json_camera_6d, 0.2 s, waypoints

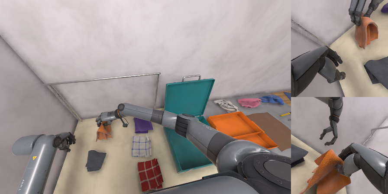R -296 192 670, -53 65 54, -84 -29 -46, 7, tips 18 40 121, 25 64 125, 6 63 124, -14 58 121. L -449 292 578, 3 83 55, 18 54 -82, 30, tips 17 -24 123, 26 -70 125, 6 -70 124, -15 -70 121. Base. Head -10 45. Camera 757, 0 -71 -71
{"right": {"position": [-0.296, 0.192, 0.670], "rotation": [0.142, 0.698, -0.702, -0.839, -0.292, -0.460], "gripper": 0.007, "thumb": [0.018, 0.040, 0.121], "index": [0.025, 0.064, 0.125], "middle": [0.006, 0.063, 0.124], "ring": [-0.014, 0.058, 0.121]}, "left": {"position": [-0.449, 0.292, 0.578], "rotation": [0.984, -0.126, 0.129, 0.177, 0.537, -0.825], "gripper": 0.030, "thumb": [0.017, -0.024, 0.123], "index": [0.026, -0.070, 0.125], "middle": [0.006, -0.070, 0.124], "ring": [-0.015, -0.070, 0.121]}, "base": [0.000, 0.000, 0.000], "head": [-0.174, 0.786]}

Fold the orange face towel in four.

{"right": {"position": [-0.272, 0.197, 0.686], "rotation": [0.144, 0.701, -0.698, -0.843, -0.283, -0.458], "gripper": 0.000, "thumb": [0.019, 0.052, 0.117], "index": [0.024, 0.052, 0.121], "middle": [0.006, 0.057, 0.122], "ring": [-0.014, 0.058, 0.121]}, "left": {"position": [-0.449, 0.292, 0.578], "rotation": [0.984, -0.128, 0.128, 0.177, 0.544, -0.820], "gripper": 0.030, "thumb": [0.017, -0.024, 0.123], "index": [0.026, -0.069, 0.125], "middle": [0.006, -0.070, 0.124], "ring": [-0.015, -0.070, 0.121]}, "base": [0.000, 0.000, 0.000], "head": [-0.173, 0.786]}
